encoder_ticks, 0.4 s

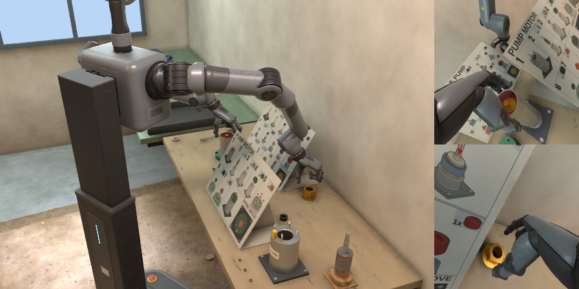R joints 70 60 -123 64 -122 33 -70, 552 -484 864, -1 0 -100, 60 -80 0, 50, tips 17 1 124, 28 91 125, 6 44 75, -13 40 66. L joints 48 32 -73 101 48 -47 11, 492 -92 978, 0 0 -100, -38 93 0, 74, tips 17 -1 124, 28 -92 125, 6 -92 125, -13 -40 66. Torso joints 833. Base. Camera -847 -1141 1857, 68 56 -48, 63 -78 -2
2841,2732,653,2776,659,2425,1252,50,17,1,124,28,91,125,6,44,75,-13,40,66,2593,2409,1221,3196,2589,1511,2178,74,17,-1,124,28,-92,125,6,-92,125,-13,-40,66,833,0,0,2048

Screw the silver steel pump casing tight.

2840,2731,653,2773,661,2424,1250,49,17,1,124,28,91,125,6,44,75,-13,40,66,2425,2255,1278,3177,2095,1215,2755,74,17,-1,124,28,-92,125,6,-92,125,-13,-40,66,833,0,0,2048
